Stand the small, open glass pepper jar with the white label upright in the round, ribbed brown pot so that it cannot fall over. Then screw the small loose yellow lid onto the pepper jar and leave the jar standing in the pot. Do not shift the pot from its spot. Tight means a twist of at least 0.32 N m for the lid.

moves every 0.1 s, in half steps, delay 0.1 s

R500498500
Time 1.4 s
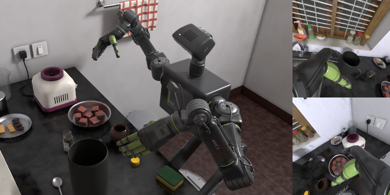C535 R461678582500565424404521518096t515488623i521606624m504606625r487607622l472604602e499690671 L496669439446567552567497574096t515512623i521394624m504394625r487393622l472396602e583699429

R500494500 L500494500
R500482500e500482500 L500482500e500482500
R502466500e502464501 L502464500e502466500
R501452498e502450501 L501452498e502452500
R501444498e493450498 L501446498e498448500
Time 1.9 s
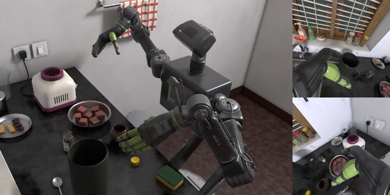C535 R461673582500565424404521518096t515488623i521606624m504606625r487607622l472604602e499687671 L497663439446566552567497574096t515512623i521394624m504394625r487393622l472396602e583695429

R500442500e486452495 L500442500e494448501
R500446500e491454496 L500448500e496450501
R500454500e498456499 L500454500e500456500
R502458500e504456501 L502458500e502458500
R502464500e512458505 L502464500e504464499
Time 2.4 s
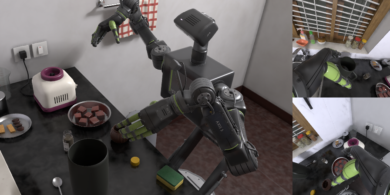C535 R461659582500565424404521518096t515488623i521606624m504606625r487607622l472604602e497674670 L496650439446567552567497574096t515512623i521394624m504394625r487393622l472396602e582682429

R502480500e514470505 L502480500e506476499
hold
hold
hold
hold
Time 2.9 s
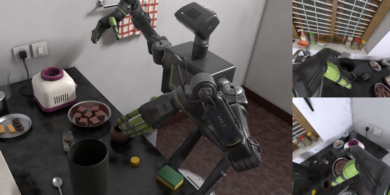C535 R461656582500565424404521518096t515488623i521606624m504606625r487607622l472604602e499668671 L496647439446567552567496574096t515512623i521394624m504394625r487393622l472396602e583677429

hold
Rm500498500
Ri498500500m500481499r500489501l500498501
Ri496500500m500456485r500458494l502476507
Ri495500500m502445462r502437467l506446496
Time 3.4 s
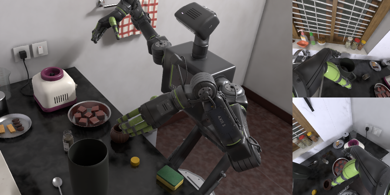C535 R461656582500565424404521518096t515488623i520606624m504594625r487600622l472602603e499668671 L496647439446567552567496574096t515512623i521394624m504394625r487393622l472396602e583677429

Rm502459456r503449447l507439468
Ri498500500m502482469r502476456l505461455
Rl501489465
Rm500499493r500500496l500501483
Rr500500498
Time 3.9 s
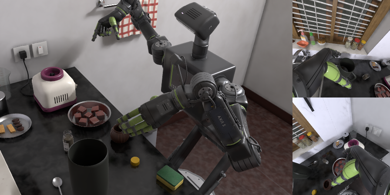C535 R461656582500565424404521518072t515488623i516605624m506544578r490539570l478539563e499668671 L496646439446567552567497574096t515512623i521394624m504394625r487393622l472396602e583677429

Rr500501496l501500497 Lm500502500
Rr500500498 Li498500500m500519499r500511501l500502501
Rr500500498 Li496500500m500544485r500542494l502524507
Rr500500499 Li495500500m502555462r502564467l506554496
Lm502541456r503551448l507561468
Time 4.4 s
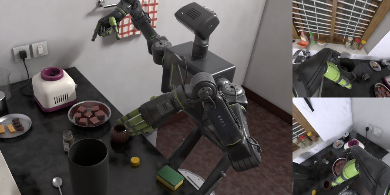C535 R461656582500565424404521518072t515488623i516605624m506544575r490540567l479539560e499668671 L496646439446567552567497574086t515512623i518395624m504427618r487422620l473410608e583677429

Li498500500m502518469l505539455
Ll501511465
Lm500501494l500499483
Lt500499500i500501500m500500495r500500495
L494504510t500488501i500511501
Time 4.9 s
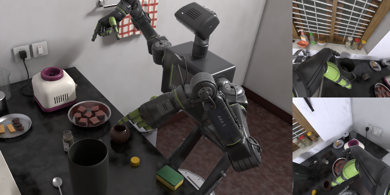C535 R461656582500565424404521518072t515488623i516605624m506544575r490540567l479539560e499668671 L496646439446567552567497574071t515512623i516395624m506456577r490460570l478461562e583677429

L482514521500498500500t500486501i500512501
L470528536498494499500t500485501i500515501
L458538547498492499500t500491500i500508500
L448548558498492499500t500490501i500511501m500500499r500499499l500500499
L442552566500492498500t500495500i500504500m501500500
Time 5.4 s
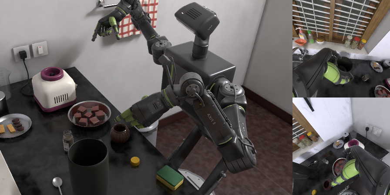C535 R461655582500565424404521518072t515488623i516605624m506544575r490540567l479539560e499668671 L489653447445568549564497577045t515494624i516412625m506456574r490460566l478461560e580679429

L440556568500492498500t500489500i500510500m500500499
L438556568498492499500t501480498i501518498m500500497r500500497l501500497
L439554570498492499500t500497500i500504500m499500500r500501500l501500500
L439554570498492499500t499508500i499492500m500500501r500500501
L440554568498494499500t499513500l500500502e436512526
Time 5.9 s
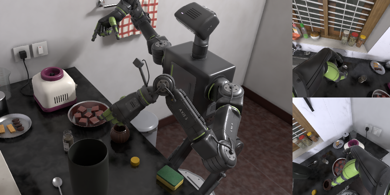C535 R461656582500565424404521518072t515488623i516605624m506544575r490540567l479539560e499668671 L470670468442570543557497582028t515483625i516423625m506456573r490460565l479461559e562685434

L440556566498494499500e437514530
L440556566498494499500m500500501e436516534
L440558566498496499500
L443562561496498499500
L444566559496498499500
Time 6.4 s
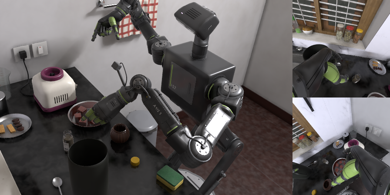C535 R461656582500565424404521518072t515488623i516605624m506544575r490540567l479539560e499668671 L454685484442572539554498584039t515490624i515416625m506456574r490459566l479461560e548688441

L446570556498500499500
L447574554498502499500e457528543
L452576549498504499500e464524540
L458578545498504499500
L464572538498504499500
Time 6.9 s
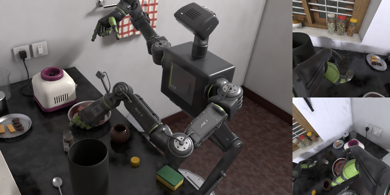C535 R461656582500565424404521518072t515488623i516605624m506544575r490540567l479539560e499668671 L440705498444574538556499583039t515490624i515416625m506456575r490459566l479461560e536696453

L470562530498504499500
L479544522498504499500
L487530515
L495514505
L500504502
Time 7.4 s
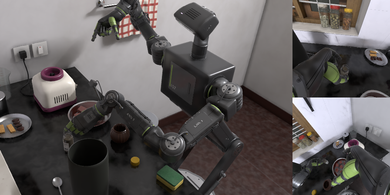C535 R461656582500565424404521518072t515488623i516605624m506544575r490540567l479539560e499668671 L433719505447575538558500581039t515490624i515416625m506456575r490459566l479461560e532703461

hold
hold
hold
hold
hold
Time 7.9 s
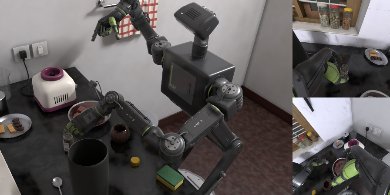C535 R461656582500565424404521518072t515488623i516605624m506544575r490540567l479539560e499668671 L433719505447575538558500582039t515490624i515416625m506456575r490459566l479461560e532703461

L504494499
hold
L503496497
hold
hold
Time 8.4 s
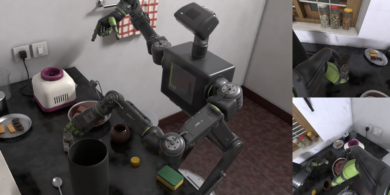C535 R461656582500565424404521518072t515488623i516605624m506544575r490540567l479539560e499668671 L433718505446575538558500582039t515490624i515416625m506456575r490459566l479461560e532703461

L494514501500502500500t500494500i500505500
L484532504
L481542505t500494500i500505500e494512516
L480540503499500502500t500496500i500505500
L486530501t500497500i500505500
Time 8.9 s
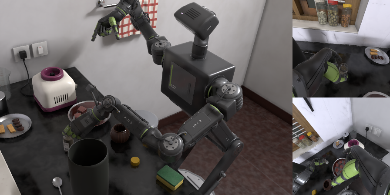C535 R461656582500565424404521518072t515488623i516605624m506544575r490540567l479539560e499668671 L429726506447575539559500581031t515485624i515421625m506456575r490459566l479461560e531705463

L494520499t500497500i500505500
L498508499t500497500i500505500
Lt500496500i500505500
Lt500496500i500505500
Lt500496500i500505500
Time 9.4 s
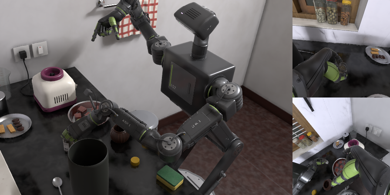C535 R461656582500565424404521518072t515488623i516605624m506544575r490540567l479539560e499668671 L427730506446575538559501581022t515480624i515429625m506456574r490459566l479461560e531707465

Lt500497500i500505500
Lt500496500i500505500
Lt500501500i500501500
Lt501493499i501508498m500500499r500500499l500500499
Lt501485496i502516495m500500497r500500497l500500497
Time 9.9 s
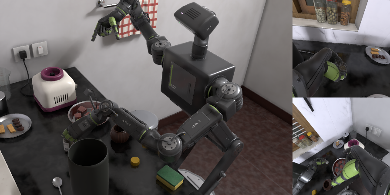C535 R461656582500565424404521518072t515488623i516605624m506544575r490540567l479539560e499668671 L427730506446575538559501581018t515478624i515432626m506456574r490459566l479461560e531707465

Lt502478494i503521493l501500497
Lm500500497r500500497
Lt502479494i503521493m500500497r500500497l501499498
L504494499m500500497l500500498
L504478499m500500497r500500497l500500498
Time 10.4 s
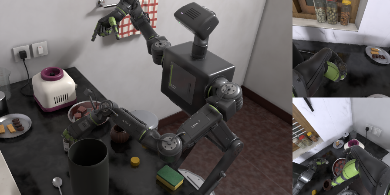C535 R461656582500565424404521518072t515488623i516605624m506544575r490540567l479539560e499668671 L427730506446575538559501581015t515476624i515434625m506456570r490460562l479460556e531707465

L502458500m500500497r500500497l500500498
L502438500
R504496499 L509426502m500500497r500499497l500499498e488460493
L531424511500502500500e496462484
L556432519m500500497r499499498l500499498e505474480
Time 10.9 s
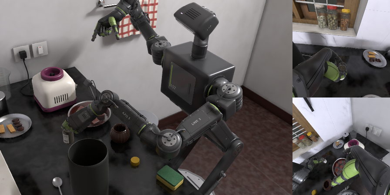C535 R461656582500565424404521518072t515488623i516605624m506544575r490540567l479539560e499668671 L428716506446575538559501581015t515476624i515434625m506456566r491459558l479460553e529701464

L578456524502502500500e517492475
L590478530502504500500e521504476
L594492531500504500500m500499499r500498499l500499499e522512480
L594496533500504500500e519510483
L594500533
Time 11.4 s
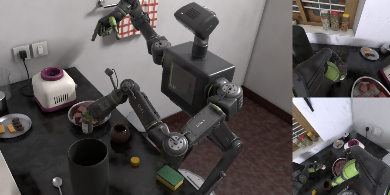C535 R461655582500565424404521518072t515488623i516605624m506544575r490540567l479539560e499668671 L452708515447575540561501579016t515476624i515434625m506455563r490457556l478458551e534700456

L594502533500504498500
L592500533
L588498532500504500500e504492491
L576498527502504500500e501474487
L562498520e497480495
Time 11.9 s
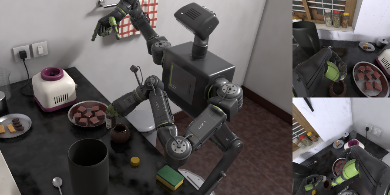C535 R461655582500565424404521518072t515488623i516605624m506544575r490540567l479539560e499668671 L473708523448575541563501577016t515476624i515434625m506455563r490457556l478458551e536701455

L545500514500502498500e494488501
L529500509e495486497
L514498505
hold
L502498500
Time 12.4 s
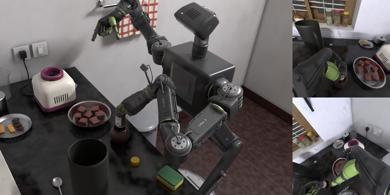C535 R461655582500565424404521518072t515488623i516605624m506544575r490540567l479539560e499668671 L482709526449575542564500577016t515476624i515434625m506455563r490457556l478458551e536697454

hold
hold
L502506500
L502516500
L502526500
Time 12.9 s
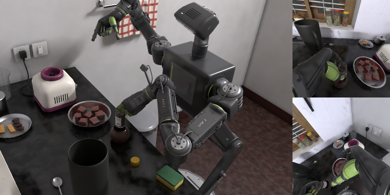C535 R461655582500565424404521518072t515488623i516605624m506544575r490540567l479539560e499668671 L482710526449575542564500577016t515476624i515434625m506455563r490457556l478458551e536698454

L502534500
L501542498
L501546498e515524494
L502546500e513520495
L504542499
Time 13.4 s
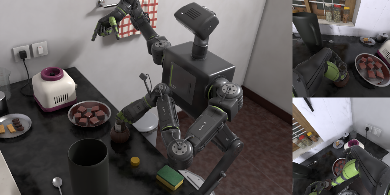C535 R461655582500565424404521518072t515488623i516605624m506544575r490540567l479539560e499668671 L482722526450575542564500577016t515476624i515434625m506455563r490457556l478458551e540705453

L504534499
L502526500
L501518498
L501510498
hold
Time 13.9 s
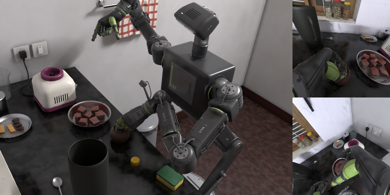C535 R461655582500565424404521518072t515488623i516605624m506544575r490540567l479539560e499668671 L482729526449575542564500577016t515476624i515434625m506455563r490457556l478458551e542708453

hold
L502500500t501484496i503516495
Lt500495499i501506499
Lt500501500i500499500
Lt500503500i500497500
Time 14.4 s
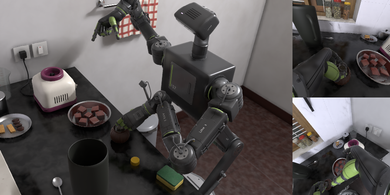C535 R461655582500565424404521518072t515488623i516605624m506544575r490540567l479539560e499668671 L482729526449575542564500577017t515477624i515433625m506455563r490457556l478458551e542709453

Lt500505500i500495500
Lt500515500i500484500m500501505r500502504l500502504
Lt500511500m500501506l500501503
Lt500507500i500490500m500500506r500502507l501502506
Li500498500m500500506r500500504l501501502
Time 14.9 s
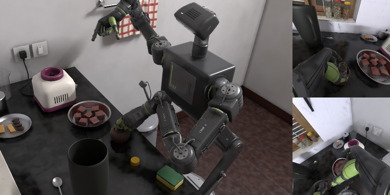C535 R461655582500565424404521518072t515488623i516605624m506544575r490540567l479539560e499668671 L482729526449575542564500577037t515489624i515418625m506456568r490459559l478459554e542709453

Lm500500505r500500503l500500502
Lm500501504r500500502l500500502
Lr500500502
L501496498m500500501r500500502
L501480498r500500502l500500502
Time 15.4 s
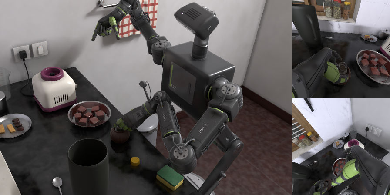C535 R461655582500565424404521518072t515488623i516605624m506544575r490540567l479539560e499668671 L482729526449575542564500577037t515490624i515417626m506457574r490459564l478460558e542709453

L503462497500502500500e489476497
L505448488500506500500r500501501e498464484
L508450473498512499500l501500501
L512480458493522496500
L517516442490530494500
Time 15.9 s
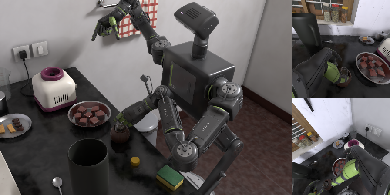C535 R461655582500565424404521518072t515488623i516605624m506544575r490540567l479539560e499668671 L483719523453576544569501572038t515490624i515417626m506456574r490460566l479461560e543702449

L523534435490534494500
L529540433490534494500
L537546431490532492500
L541548430490530492500e608474463
L547546429490526492500e604470473
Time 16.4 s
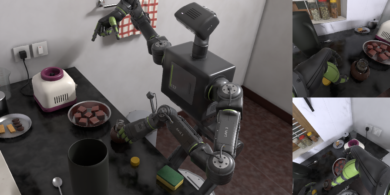C535 R461655582500565424404521518072t515488623i516605624m506544575r490540567l479539560e499668671 L491730505472584547588502548038t515490624i515417626m506456574r490460566l479461560e570698434

L547540431490520494500e595472483
L543530438490514494500
L537522450493510496500
L526516465495506497500
L517510477
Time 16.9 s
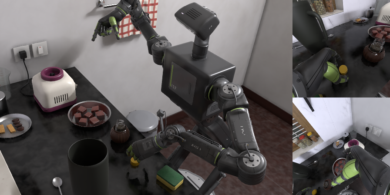C535 R461655582500565424404521518072t515488623i516605624m506544575r490540567l479539560e499668671 L502739489483588544594501535038t515490624i515417626m506456574r490460566l479461560e593692430

L510504489498502499500
hold
hold
hold
hold
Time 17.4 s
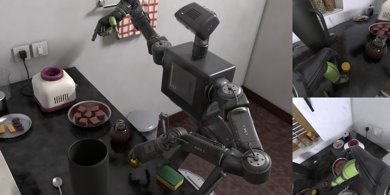C535 R461655582500565424404521518072t515488623i516605624m506544575r490540567l479539560e499668671 L504740487485589543594500533038t515490624i515417626m506456574r490460566l479461560e597691430

hold
L500500498
L498502499
hold
hold
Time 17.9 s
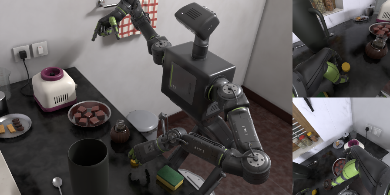C535 R461655582500565424404521518072t515488623i516605624m506544575r490540567l479539560e499668671 L503741487485589543594500533038t515490624i515417626m506456574r490460566l479461560e596691430

L502498500
L500500500t500495500i500505500
L495512503
L489526507t500495500i500505500
L488534509502498500500t500496500i500505500
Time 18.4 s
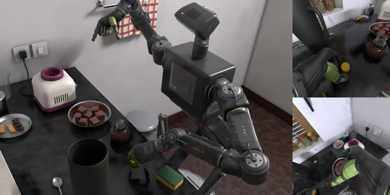C535 R461655582500565424404521518072t515488623i516605624m506544575r490540567l479539560e499668671 L502742488485589543594500533031t515486624i515421626m506456574r490460566l479461560e596692430

L487534507t500497500i500505500
L489526505t500497500i500506500
L493516504t500496500i500502500
L498508500t500496500i500499500
Lt500496500
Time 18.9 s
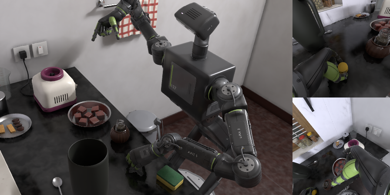C535 R461655582500565424404521518072t515488623i516605624m506544575r490540567l479539560e499668671 L499749490484589543594500534024t515481624i515427626m506456574r490460566l479461560e591697431

Lt500496500
Lt500496500
Lt500496500
Li500506499l500500499
Lt500492498i501513498m500500497r500500498l500500498
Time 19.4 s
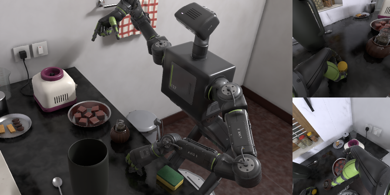C535 R461655582500565424404521518072t515488623i516605624m506544575r490540567l479539560e499668671 L499750490484589543594500534020t515476624i515425626m506456574r490460566l479461560e591697431

Lt501486496i502519496r500500497l500500497
Lt501484496m500500497r500500497
Lt501482496i502517496m500500497r500500497l501500497
R499500496t500505501i500495501 L500496500m500500497r500500497
R492512485498494500500t500512501i500489501 L500484500m500500497r500500497l501499498
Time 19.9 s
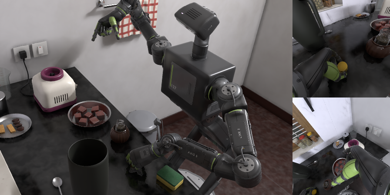C535 R461655582500565424404521518072t515488623i516605624m506544575r490540567l479539560e499668671 L499750490484589543594500534019t515476624i515428625m507456570r490460562l479460556e591697431

R485526473494486501500t500513501i500487501 L499466502m500500497r500500497l500500498
R476540462493480504500t500513500i500487500 L495450505500498500500
R472552451491476504500t500502500i500497500 L489442515500494498500m500500497r500499497l500500498e472476494
R469562442488472503500t500510500i500489500m500500498r500501498l500500499 L480438529500486500500e448480498
R470570437486470503500t500505500i500496500m500500499r500501499l500500499 L475438541500480500500
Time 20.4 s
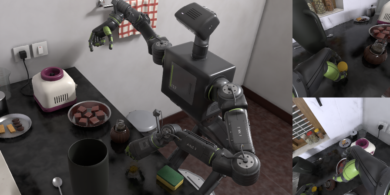C535 R456665572512560421402520500049t515503624i516589625m506544575r490540567l479539560e499670672 L498738492483589542593500538019t515476624i515428625m507456565r491460558l479460553e589693430

R478578435485468506500t500513500i500488500m500500499r500500499 L471446548500476500500m500499498r499499499l500499499
R487582437485468506500t500501500i500501500m500500501r500500501l500500501 L471454550498474500500
R497584439487468505500 L477460549498472500500
R508584440487468505500 L485466547500472500500r500498499l500499499
R519586442487468505500 L488472544500472500500e405488540
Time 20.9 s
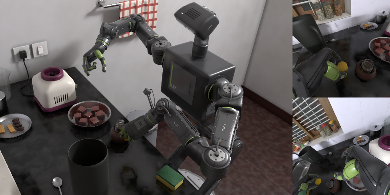C535 R453686555534550421406514469038t515510624i516584625m506544574r490540566l478539560e494672669 L490726505474589537581500558019t515476624i515428625m507455563r490459557l478459552e565692434

R528586446486470503500 L491476541500470500500e408486545
R535586450488472503500 L495480538500470500500
R542584455489472505500 L495482538500472500500e422484552
R549582457489474505500 L494488536500472500500e425466557
R551576463491478504500 L495490532498474500500e435464555
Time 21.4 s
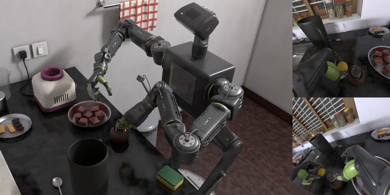C535 R462709542554543427418506443040t515509624i516584625m506544574r490540566l478539560e482677663 L487721515465589529563500578019t515476624i515428625m507455563r490457556l478458551e541689447

R539552476495486503500 L497494521498484500500e460476537
R523526486497492503500 L500496510500492500500e481488517
R518514491498494500500 L503498503
R514510490498496500500e495518495 L503496503500498500500e499500504
R513512493498496500500e499522496 L501496504500496500500e490494511
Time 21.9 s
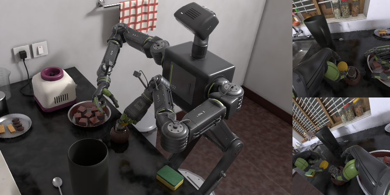C535 R469720537561540431424502435040t515509624i516584625m506544574r490540566l478539560e475682657 L486720519462589524553500585019t515476624i515428625m507455563r490457556l478458551e532684455

R513514495498496500500e501524496 L501498506
R513510493498496500500e499520496 L501498506500496500500
R515512492e499518496 L501498504
R514512490498496500500e499520494 L501498504500496500500
R518516488e499528494 L503498503
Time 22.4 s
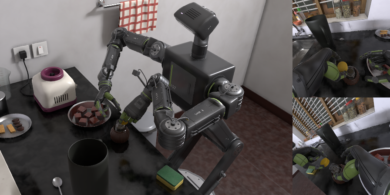C535 R472724535563539433427501432040t515509624i516584625m506544574r490540566l478539560e474689656 L486720521461589523550500587019t515476624i515428625m507455563r490457556l478458551e529683458

R526524479499496502500e495536487 L501496506500496500500e489486513
R533532474e491542480 L502498508500494500500e490482517
R527526475 Le491488513
R519516483
R510506489
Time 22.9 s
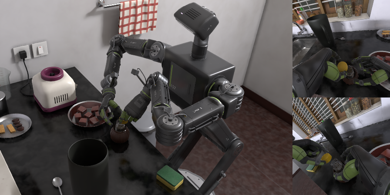C535 R478730530564539434428500430040t515509624i516584625m506544574r490540566l478539560e473696652 L485720522460589521547500588019t515476624i515428625m507455563r490457556l478458551e527681460

hold
R504498499
hold
hold
L502498500
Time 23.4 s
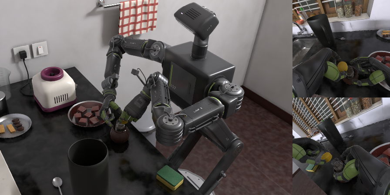C535 R479731530564539434428500430040t515509624i516584625m506544574r490540566l478539560e472697651 L486720522461589521547500588019t515476624i515428625m507455563r490457556l478458551e528681460

hold
R504496499
R506494499
hold
hold
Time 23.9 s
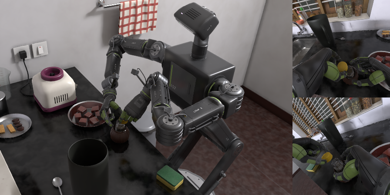C535 R479731530564539434428500430040t515509624i516584625m506544574r490540566l478539560e472696651 L485720522461589521547500588019t515476624i515428625m507455563r490457556l478458551e528681460

R503498497i500499500
Rt500503500i500496500r500500499l500500499 L500498502
R505500497t500510500i500489500m500500498r500500498l501500498 L499500504e494488510
R505500497t500504500i500495500m500500499r500500499l501500499 L498500507e492480510
R505500497t500511499i500490499m500500497r500500498l501500498 L496500509e493476512
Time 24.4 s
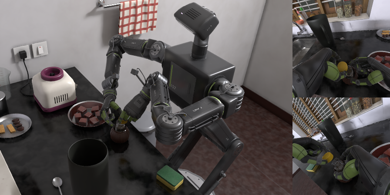C535 R479731529564539434428500430031t515515625i516578625m506544573r490540565l479539559e471696651 L485720523460589521547500588019t515476624i515428625m507455563r490457556l478458551e527680460

R507500494t500496500i500505500m500500501r500500501l500500501 L496500509
L496500507
R507498494 L498502507
R507500494 L498502507
R505500497500498500500 L498502507
